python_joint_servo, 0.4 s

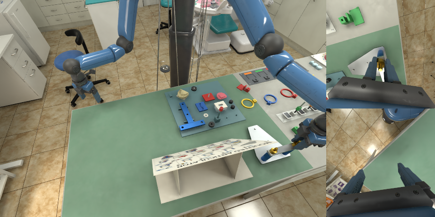R joints 24 15 88 0 -103 -24, 492 -396 87, 0 0 -100, 0 100 0, 94. L joints 45 49 36 0 -85 -128, 512 647 114, 0 0 -100, 99 11 0, 23. Torso joints 789. Base. Camera 957 211 761, -58 -21 -79, -29 96 -4
right.servo_j([0.414, 0.269, 1.531, 0.000, -1.801, -0.414])
right.gripper.move(0.094)
left.servo_j([0.783, 0.856, 0.623, -0.003, -1.482, -2.240])
left.gripper.move(0.023)
torso.move(0.789)
base.move(0.000, 0.000, 0.000)

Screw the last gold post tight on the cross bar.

right.servo_j([0.413, 0.270, 1.530, 0.000, -1.801, -0.413])
left.servo_j([0.784, 0.849, 0.633, 0.004, -1.483, -2.431])
left.gripper.move(0.019)
